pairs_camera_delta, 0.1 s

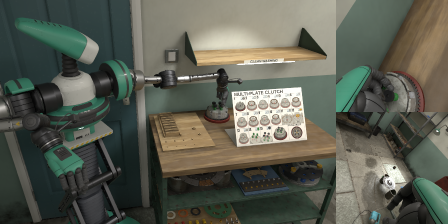R -251 218 740, 10 93 36, 80 14 -58, 5, tips 15 32 125, 16 61 126, 7 43 74, -10 40 66, -21 39 59. L 351 -47 1646, -8 96 26, -36 22 -91, 27, tips 15 -19 124, 16 -77 126, 6 -44 74, -10 -40 66, -22 -39 60. Base. Camera 801, 0 -90 -44

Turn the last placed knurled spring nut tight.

R: position x=+0 y=+0 z=+0 rotation rx=+0.0 ry=+0.0 rz=+0.0 grip=+1 thumb thumb_x=+0 thumb_y=+0 thumb_z=+0 index index_x=+1 index_y=+0 index_z=+0 middle middle_x=+0 middle_y=+0 middle_z=+0 ring ring_x=+0 ring_y=+0 ring_z=+0 little little_x=+0 little_y=+0 little_z=+0 | L: position x=+0 y=+3 z=-11 rotation rx=+0.0 ry=+0.1 rz=+0.0 grip=-2 thumb thumb_x=+0 thumb_y=+0 thumb_z=+0 index index_x=+0 index_y=+4 index_z=-1 middle middle_x=+0 middle_y=+0 middle_z=-1 ring ring_x=+0 ring_y=+0 ring_z=+0 little little_x=+0 little_y=+0 little_z=+0 | base forward=+0 left=+0 turn_left=+0.0
